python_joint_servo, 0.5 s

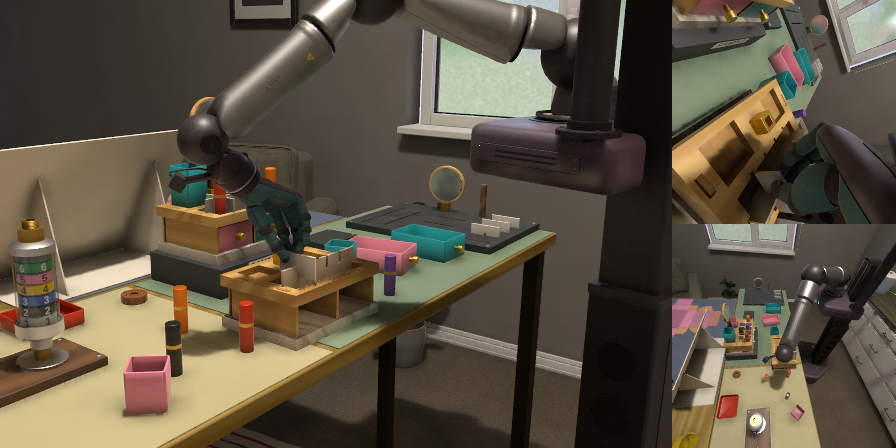R joints -51 75 21 58 148 -95 -43, 321 397 117, -39 -16 -91, 36 -93 1, 0, tips 15 39 124, 20 54 125, 3 52 126, -12 46 120, -28 50 109. Torso joints 841. Base. Camera -599 1088 452, 73 -64 -24, -65 -76 1
arm.servo_j([-0.896, 1.304, 0.369, 1.007, 2.581, -1.659, -0.757])
arm.gripper.move(0.000)
arm.move_thumb(0.015, 0.039, 0.124)
arm.move_index(0.020, 0.054, 0.125)
arm.move_middle(0.003, 0.052, 0.126)
arm.move_ring(-0.012, 0.046, 0.120)
arm.move_little(-0.028, 0.050, 0.109)
torso.move(0.841)
base.move(0.000, 0.000, 0.000)

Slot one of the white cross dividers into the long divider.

arm.servo_j([-0.899, 1.302, 0.367, 1.017, 2.574, -1.650, -0.753])
arm.move_thumb(0.014, 0.054, 0.119)
arm.move_index(0.020, 0.046, 0.122)
arm.move_middle(0.004, 0.045, 0.122)
